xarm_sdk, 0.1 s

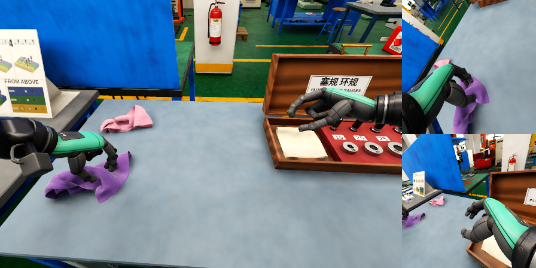R 500 -206 165, -12 78 -62, 95 27 16, 34, tips 15 22 124, 24 71 126, 6 71 125, -10 40 66, -21 39 59. L 374 268 83, -7 5 -100, -87 49 8, 28, tips 15 -26 124, 24 -68 125, 6 -68 125, -10 -40 66, -22 -39 59. Base. Head 4 36. Camera 149 6 443, 72 6 -70, 7 -100 -1
right.set_servo_cartesian([500.4, -206.0, 164.6, 165.0, -50.3, 117.7])
right.set_gripper_position(299)
right.move_thumb(14.7, 22.4, 124.2)
right.move_index(24.0, 71.1, 125.6)
right.move_middle(6.3, 71.3, 125.2)
right.move_ring(-9.8, 40.3, 66.1)
right.move_little(-21.2, 39.3, 59.4)
left.set_servo_cartesian([373.8, 268.2, 82.9, 175.1, 0.3, -119.7])
left.set_gripper_position(246)
left.move_thumb(14.6, -25.6, 124.2)
left.move_index(23.7, -68.3, 125.2)
left.move_middle(6.4, -68.5, 125.2)
left.move_ring(-9.8, -40.3, 65.8)
left.move_little(-21.6, -39.2, 59.3)
base.move(0.0, 0.0, 0.0)
head.move(4.0, 36.0)

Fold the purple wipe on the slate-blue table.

right.set_servo_cartesian([494.7, -194.8, 168.8, 170.0, -54.8, 107.2])
right.set_gripper_position(302)
right.move_thumb(14.9, 21.8, 124.2)
right.move_middle(6.3, 71.4, 125.2)
right.move_ring(-9.8, 40.4, 65.6)
right.move_little(-21.0, 39.3, 59.4)
left.set_servo_cartesian([365.7, 271.7, 70.5, 175.1, 0.3, -119.7])
left.set_gripper_position(249)
left.move_thumb(14.7, -25.3, 124.2)
left.move_index(24.2, -68.7, 125.7)
left.move_middle(6.4, -68.2, 125.7)
left.move_ring(-9.9, -40.3, 65.7)
left.move_little(-21.3, -39.3, 59.2)
base.move(0.1, -0.2, 0.0)
